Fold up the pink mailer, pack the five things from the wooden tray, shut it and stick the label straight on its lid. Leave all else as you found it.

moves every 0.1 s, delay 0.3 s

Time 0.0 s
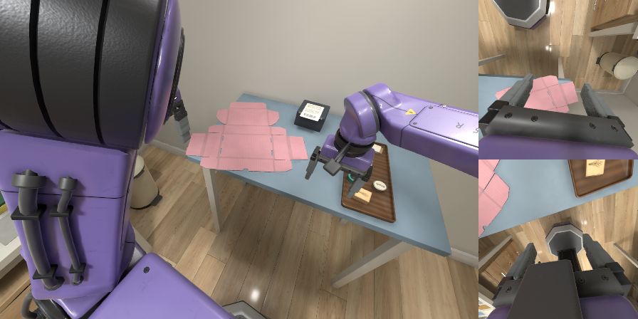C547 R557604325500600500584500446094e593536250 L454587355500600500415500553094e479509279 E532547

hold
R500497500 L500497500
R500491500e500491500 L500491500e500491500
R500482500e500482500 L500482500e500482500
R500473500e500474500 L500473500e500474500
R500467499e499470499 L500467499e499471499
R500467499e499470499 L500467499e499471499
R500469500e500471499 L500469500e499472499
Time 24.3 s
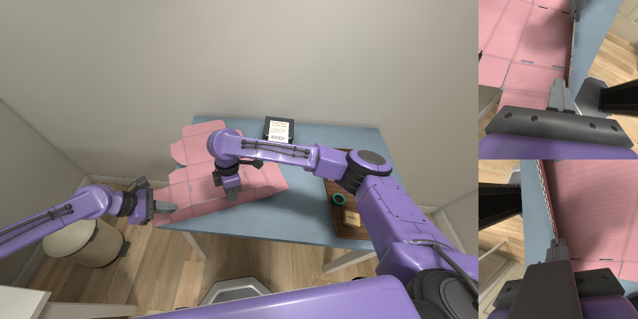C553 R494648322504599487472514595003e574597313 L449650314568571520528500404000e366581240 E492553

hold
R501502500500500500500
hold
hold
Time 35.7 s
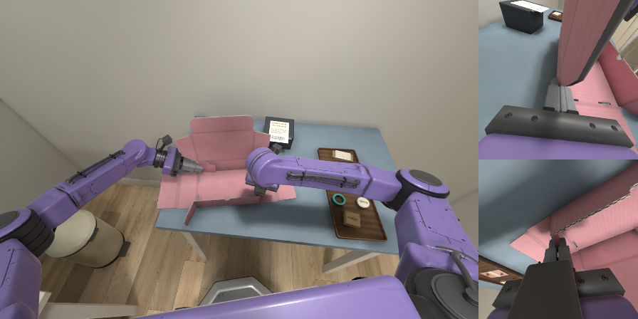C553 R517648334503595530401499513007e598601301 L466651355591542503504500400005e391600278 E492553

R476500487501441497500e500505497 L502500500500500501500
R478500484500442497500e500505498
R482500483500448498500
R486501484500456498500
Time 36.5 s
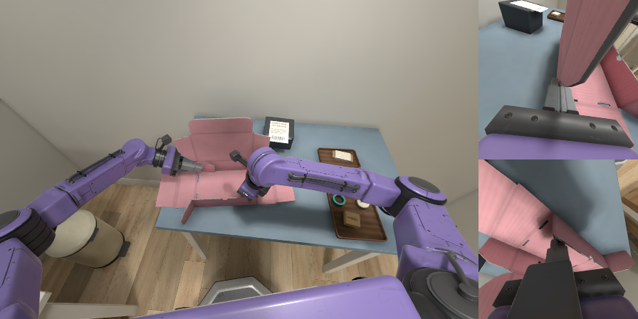C553 R504649327477596517454505411002e598604300 L465651355590543503503500400005e391599278 E492553

hold
hold
R498499500501499500510
R498499500501500500507
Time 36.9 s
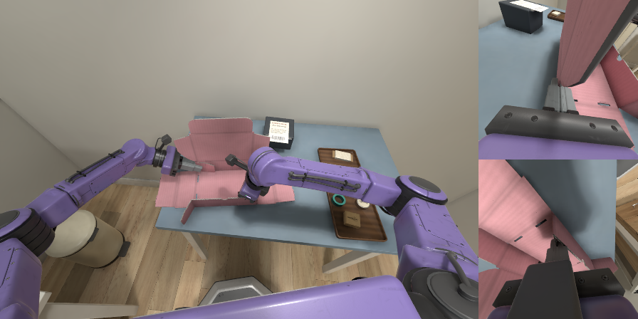C553 R503649326476596515462505408002e598603300 L465651355590543503503500400005e391599278 E492553

hold
R500501500500500500500
R501493500499501500500
R501479500499502500500e500493504
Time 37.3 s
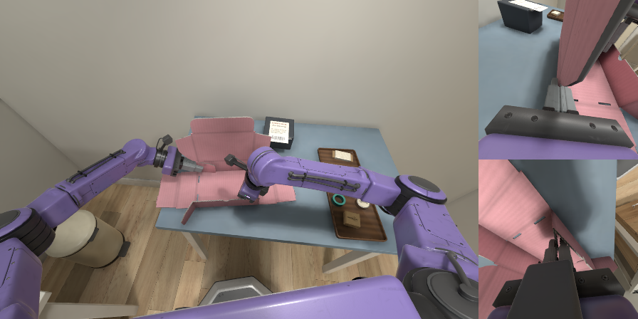C553 R503648326476596515462505408008e598603300 L466651355590543502503500400005e391599278 E492553

R505469502497513501500e502486506
R510468505494532503500e505483505
R516475507490549505500e508481503
R519483508488559506500e510481501
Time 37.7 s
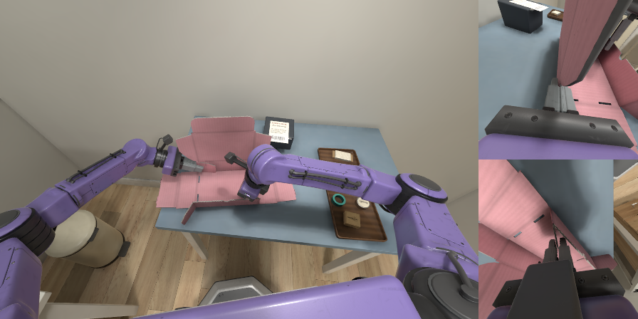C553 R503643326476596515459504409008e598601301 L466651355590543502503500400005e391599278 E492553

R521489509487562506503e510484499
R521492509486564506503e509485499
R521493509485564506497e509486498
R522494510484564507500e513486495
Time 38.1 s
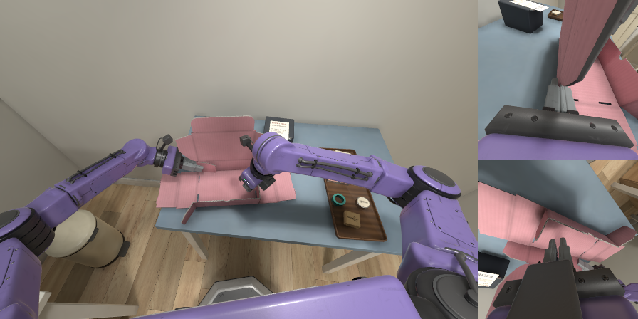C553 R509637328480597517416492447009e601595302 L466651355590543503503500400005e391599278 E492553

R523496512482563509490e516488491 L500500500
R525498514481562512500e520489486
R526499516479561515500e523492481
R527500519478560517500e527493476
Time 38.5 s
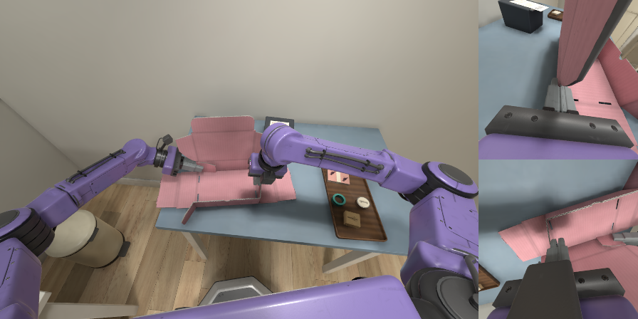C553 R516635332483598513403481517000e605591300 L466651355590543503503500400005e391599278 E492553

R527501520477559519500e526494474
R528502522477558519500e525494473
R525503524476557520500e522496474
R522505527474556520500
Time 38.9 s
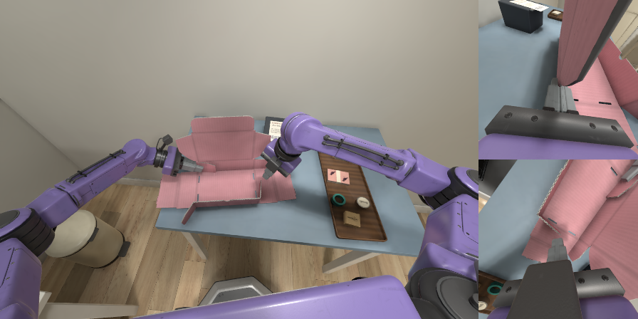C553 R524635337471596504441478578000e613589293 L466651355590543503503500400005e391599278 E492553

R516506530471554521500
R510508533468552522500
R504510535466551523500
R501512538464549524500e495513502
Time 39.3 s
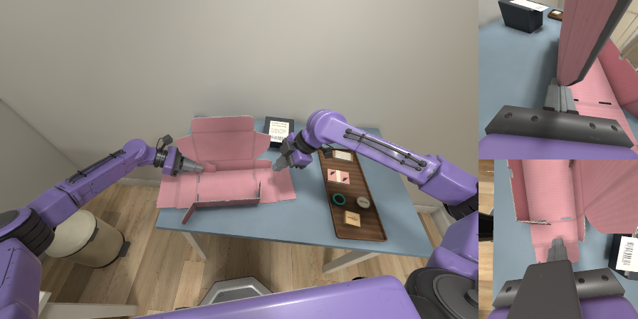C553 R531636345452588502503499600000e619587287 L466651355590543503503500400005e391599278 E492553

R497515538464548524500e492517504
R494519537465546524500
R487523525471540520500
R479529506482529512500
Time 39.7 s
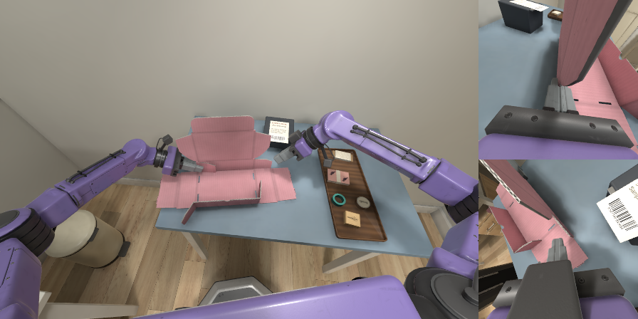C553 R532640357432573503549542576000e618591287 L466651355590543503503500400005e391599278 E492553

R476527484491522504500 L500500500501501500500
R480519465497523498500
R478513455498525495500e519485479
R475500460499527495500e513488486 L500501501500501500500
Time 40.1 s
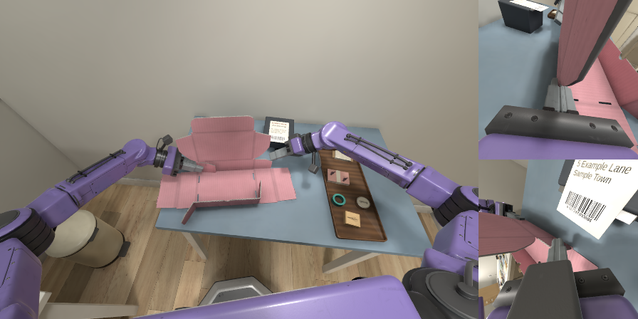C553 R528647362423563514562567540000e616594287 L465651355590543503503500400005e391599278 E492553

R468496466498526496500e502501497 L500500500
R460495480498527496500e487518511
R455495496497531496500e472531524 L500500501501500500500
R459494509498528497500
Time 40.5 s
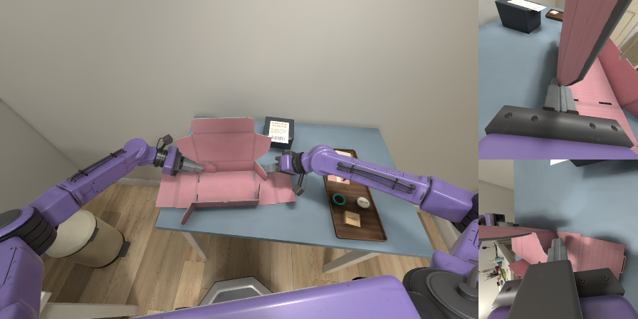C553 R520650349434568533575563519000e620591282 L466651355590543500500500400005e392599279 E492553

R468494515499521498500
R480496514500512499500
L501500500501501500500
hold
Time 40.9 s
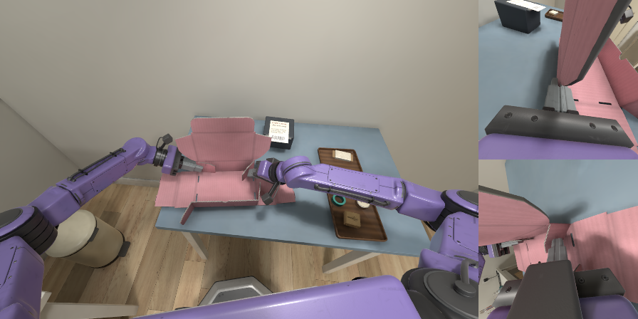C553 R507649349449572547579560494000e612600290 L466651355590543500500500400005e392599279 E492553

hold
hold
hold
R506490493 L500500500500500500500
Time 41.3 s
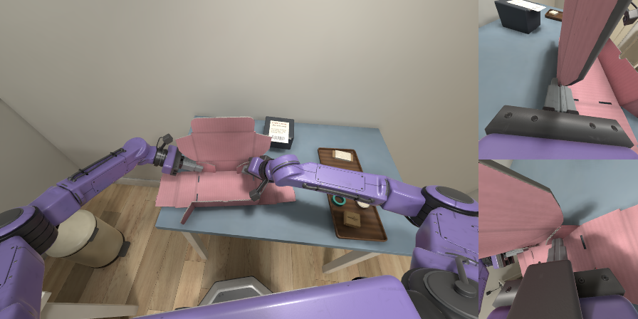C553 R505649351452572550579560490000e609601292 L466651355590543500500500400005e392599279 E492553

R514480486
R526470480499498501500
R536468477497496503500
R547477481493490506500
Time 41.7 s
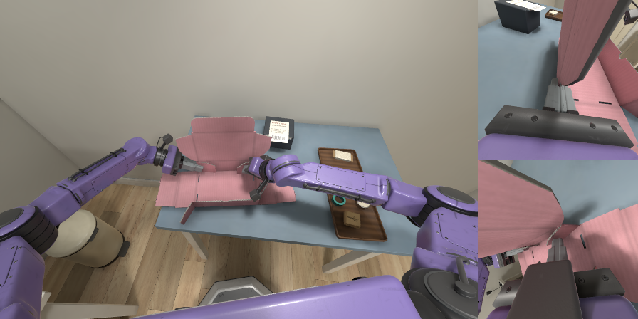C553 R506646349452572550579560490000e611600291 L466651355590543500500500400005e393599279 E492553

R555488488490485509500
R559496496488482511500 L500499500501500499500
R561499501488482512500 L499498500501500498500
R561499503488481513500 L499496500501500495500
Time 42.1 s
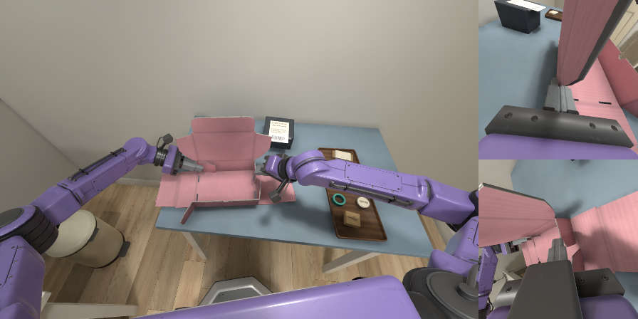C553 R519639343444573541577563494000e623588280 L466651355590543500500500400005e393599279 E492553

R562499503488481514500 L498494500501500493500
R559505502488481515500 L498492500501500492500
R555513502489482514500 L497492500501500492500
R542522501493486510500e496513506 L498493500500500492500
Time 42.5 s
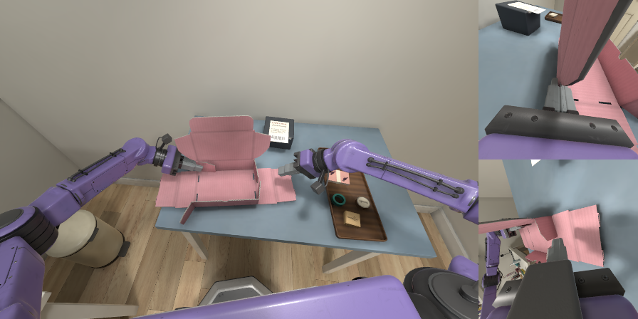C553 R539639343430569517570571499000e628580270 L466650355592540500500500400005e392600279 E492553

R526528501496492506500 L498494500500500494500
R512523500 L499496500500500496500
R504515499
hold
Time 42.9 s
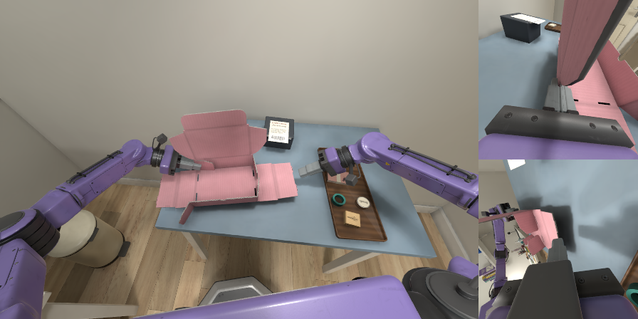C553 R554645343420561498561580502000e628583271 L465647354595532500500500400005e393601278 E492553

hold
R500500500
hold
hold
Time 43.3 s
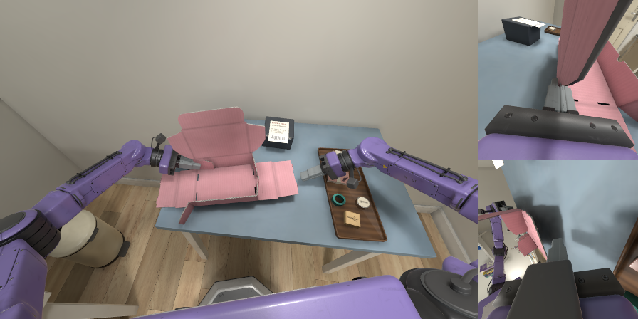C553 R555649343420560498560580502000e627585272 L465647355595531500500500400005e393602278 E492553

R486502500500499500500 L501501500501500501500
R472502500 L501503500501500503500
R458494500500499498500 L501505500501500505500e500500500
R455485500500500496500 L501507500500500506500
R463480499502501496500 L502507500500500507500
R475480498503503497500 L503507500500500507500
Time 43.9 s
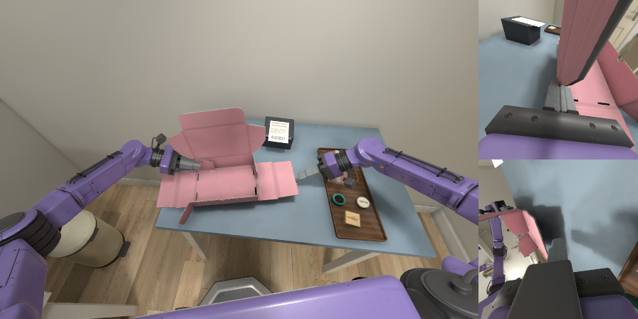C553 R550649343420560497560580503000e626586274 L465648355595533500500500400005e392601278 E492553

R480479498504504498500 L503506500501500507500
R479478499504505499515 L502505500501500506500
R475480499505506498500 L501504500
R471483500505506496523
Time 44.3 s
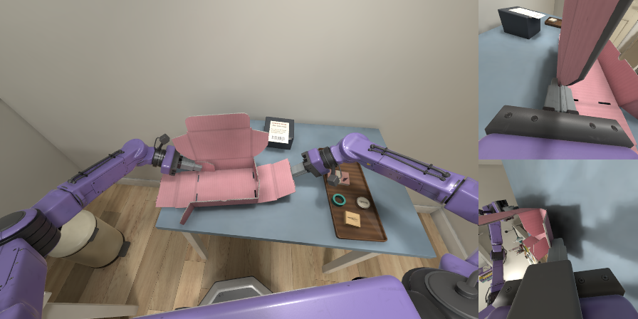C553 R539644343423564499564577503000e626585275 L466650355592539500500500400005e393601279 E492553

R468489500507507494500e496504507
R467493500508508493520
R467499500509509491500
R468503500509509490515
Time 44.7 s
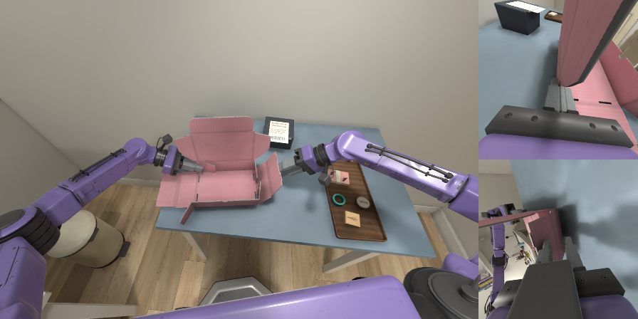C553 R531638343425566507566575503034e625584277 L466651355591542500499500400005e393600279 E492553

R471508500510508487500
R474511501511508485504
R477512502512507481500
R480513502512507479491
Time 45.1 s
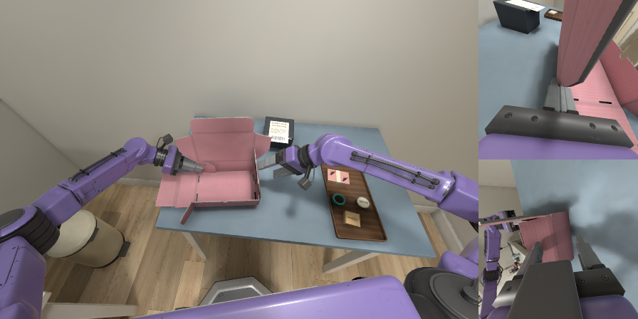C553 R520638343434572520574567503069e622587282 L466651355590543499499500400005e393600279 E492553

R482513503512507478500
R484516503513506477486
R489515503514506476500e465517530
R496515501516505474495
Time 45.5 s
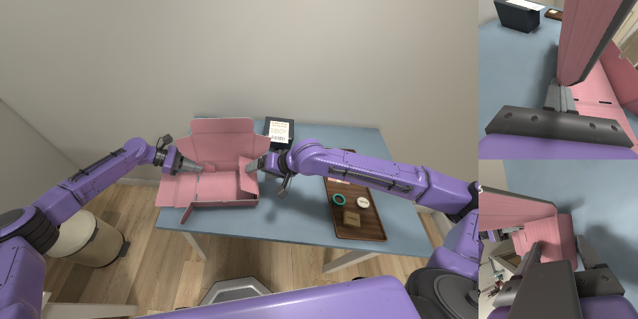C553 R513642343452581534587550505064e615590291 L466651355590543500500500400005e393600279 E492553

R501515501517504472500 L501500500500500500500
R503515501518503471493
R507513501519502471500
R508512501518500472497e467516514 L501500500
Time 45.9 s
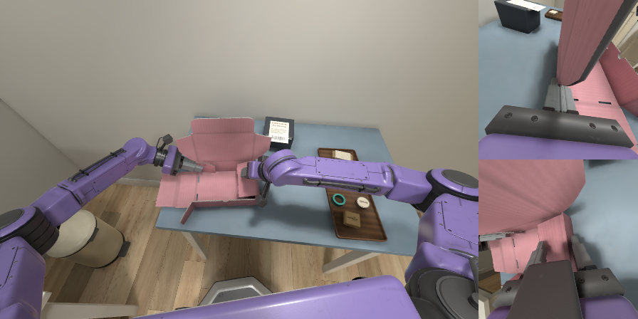C553 R510646343476583550597525505050e603595301 L466651355590543500500500400005e393600279 E492553

R510511501514499478500
R509510500510499485491
R509508500
R508507500502500497490
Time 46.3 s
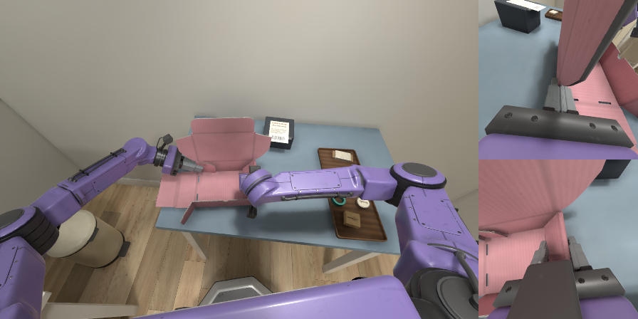C553 R512649344502575567600493505041e593599306 L466651355590543500500500400005e393600279 E492553

R508506500500501500490
R508506500499501501490
R507505500499501502490
R505505500499500501490
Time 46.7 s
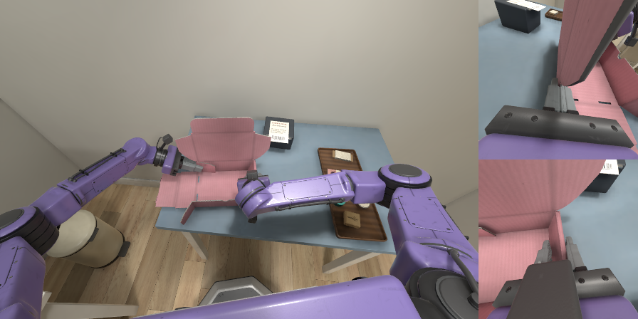C553 R513650344507569572599485505029e593599306 L466651355590543500500500400005e393600279 E492553

R504504501499500500490
R503504500499500499490
hold
R502503500499501498500
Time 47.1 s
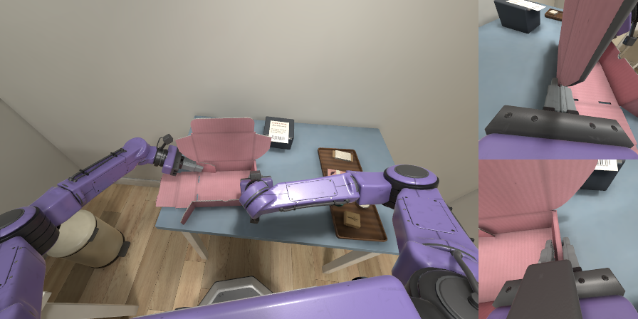C553 R514651344504569572599489505018e595599304 L466651355590543500500500400005e393600279 E492553

hold
hold
hold
R502506501499501498506
R502509501
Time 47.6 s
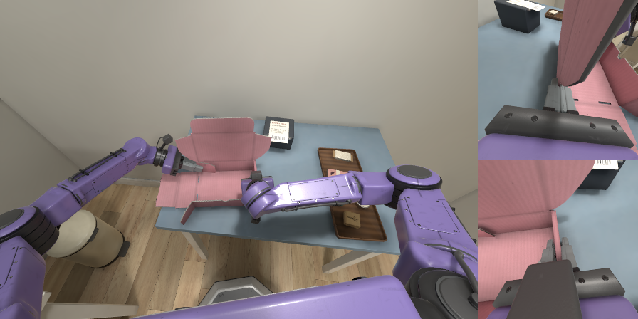C553 R515651344504569572599490505016e595598304 L466651355590543500500500400005e393600279 E492553

R503512501
R503515500
R504516500
R505517500
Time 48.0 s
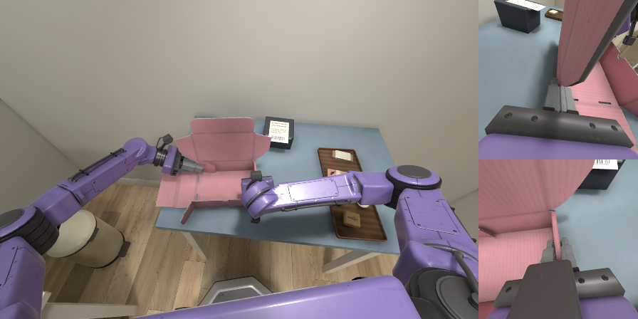C553 R515651344504569572599489505016e595599305 L466651355590543500500500400005e393600279 E492553

R505516500
R505516501
hold
hold
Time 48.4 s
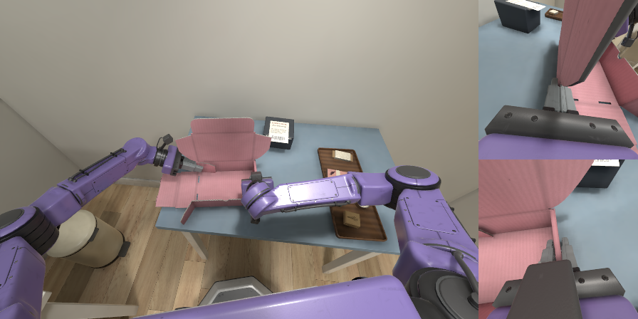C553 R515652344504569572599490505017e596599305 L466651355590543500500500400005e393600279 E492553

hold
hold
R505515501501500498504
R505516501
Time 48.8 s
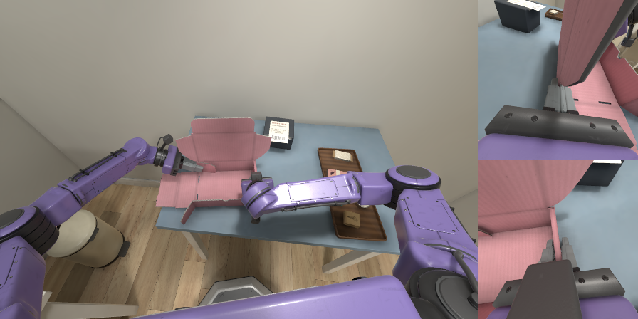C553 R515653344504570571599490505016e596599305 L466651355590544500500500400005e393600280 E492553

hold
hold
hold
hold
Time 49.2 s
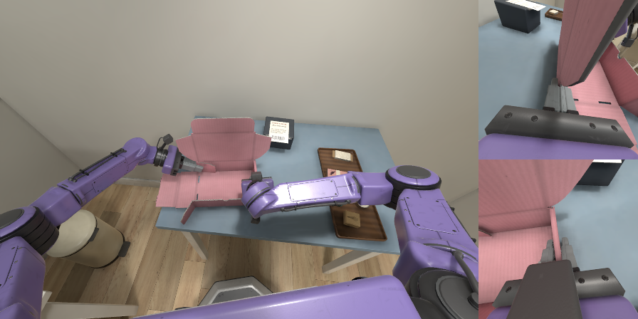C553 R515653344504570571599490505016e596599305 L466651355590544500500500400005e393600280 E492553

hold
R506517501
hold
hold
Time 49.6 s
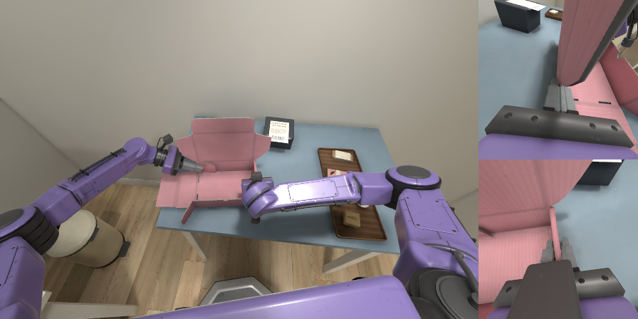C553 R515653344504570571599490504016e596599305 L466651355590544500500500400005e393600280 E492553

hold
R504509501501500497490
R502503501501500498510
R500499501501500504500
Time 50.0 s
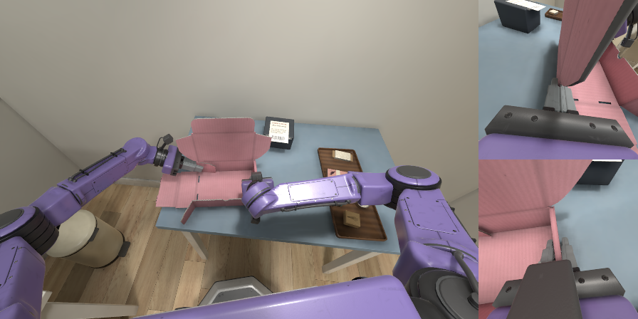C553 R515653344504571571599490504016e596599305 L466651355590544500500500400005e393600280 E492553

R498496501501500510491e511499493 L501499501500500500517
R498496501501500510474
hold
hold
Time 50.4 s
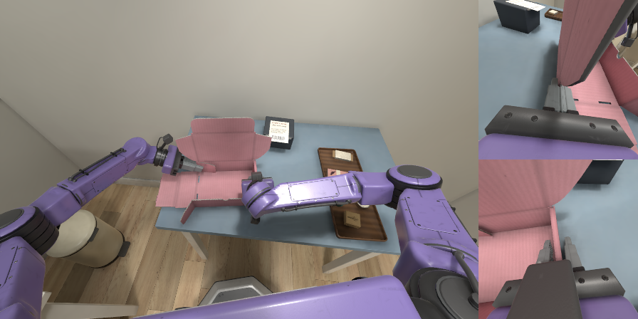C553 R514652343501571570600495504018e597598304 L466651355590543500500500400009e393600279 E492553

L497500500
R500500500 L486495500
L473488499500501500500
L458479496503504502500
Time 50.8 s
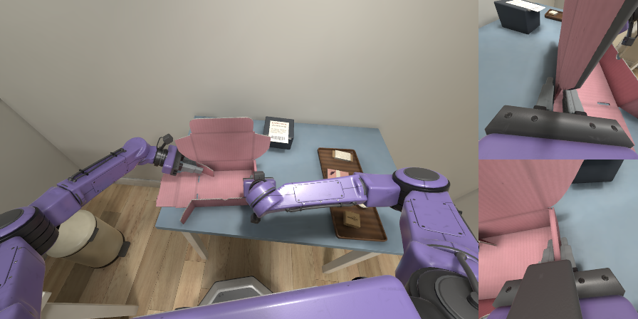C553 R514652344497571571600500504013e598598302 L466651355590543500500500400022e392600279 E492553

L450474489506509506500e480482488
L458475476513519514500e478477486
L471479464520529521492
L482483456525536526500
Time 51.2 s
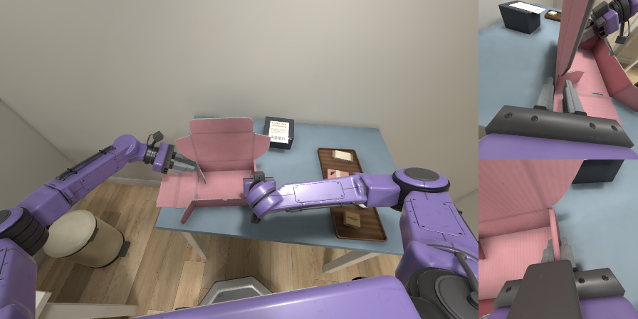C553 R514652344497571571600500504013e598598302 L455646353589545498496503400022e388596276 E492553

L488486453527539529495
L490487452527541530500e483472485
L494488452527541530500e486476486
L505492452527541530500e490482489
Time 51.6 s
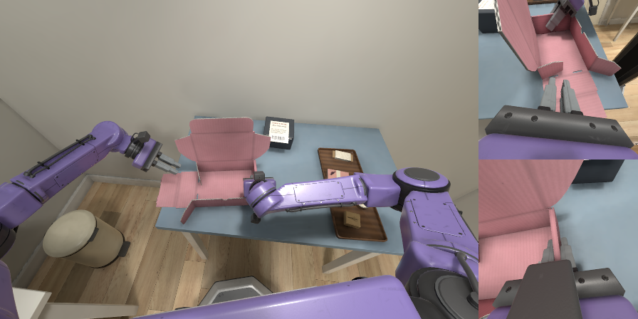C553 R514652344497571571600500504013e598598302 L447639341572568484460521411008e381587272 E492553

L518496452527540529492e495486495
L531500451526538528500e502489505
L539503452525536526500e511491516
L543509454523534524500e519495526
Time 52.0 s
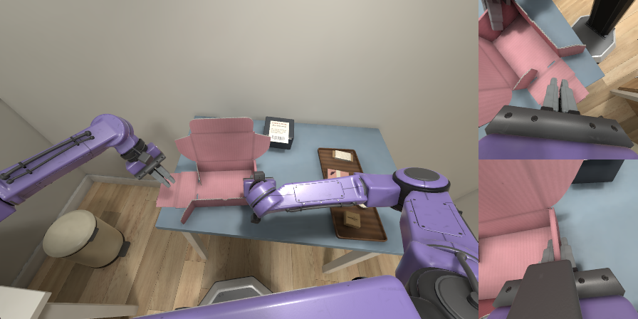C553 R514652344497571571600500504013e599598302 L448636326537592484420523445000e377580268 E492553

L540516458521530522500e524499531
L525532470515521515500e520512522
L506545485508512508500e508523506
L482542500
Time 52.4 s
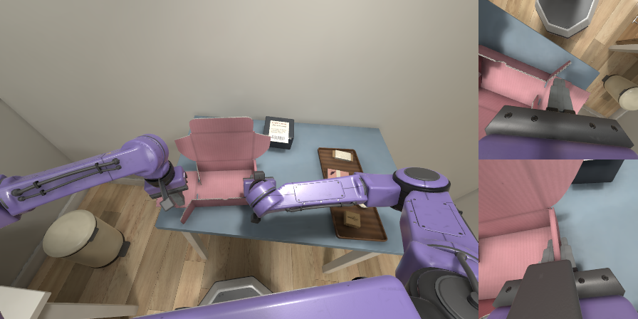C553 R514652344497571571600500504013e598598302 L460639311506600502401506485000e381578274 E492553

L465529512
L463514528
L471505540e495501493
L489503548e509503511
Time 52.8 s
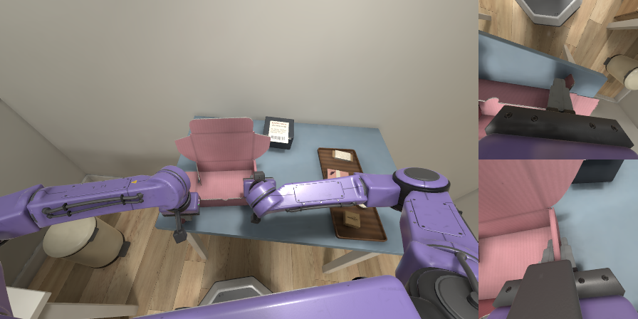C553 R514652344497571571600500504013e598598302 L458651308499600508400500495000e381584273 E492553

L506504551e521504525
L527501544e532505535
R500499500 L542499530e536505536
L550499509
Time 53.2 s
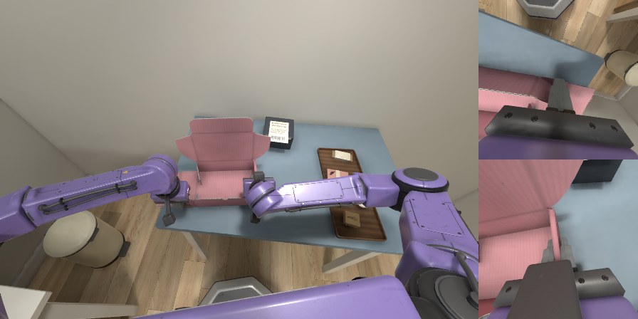C553 R514652344497571571600500504013e598598302 L452653322499600508400500496000e382584274 E492553

L549499491
L538500481
L525500479
L513500484
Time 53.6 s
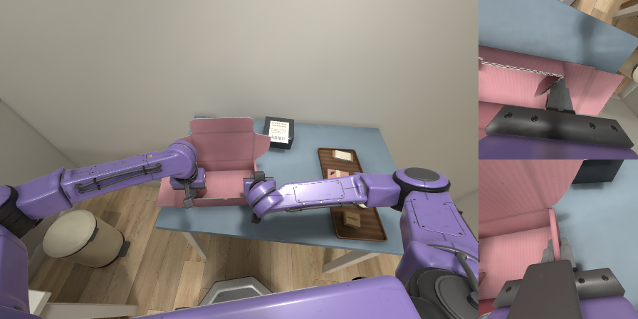C553 R514652344497571571600500505013e598598302 L466653328499600508400500495000e393585285 E492553

hold
L503500495
hold
hold
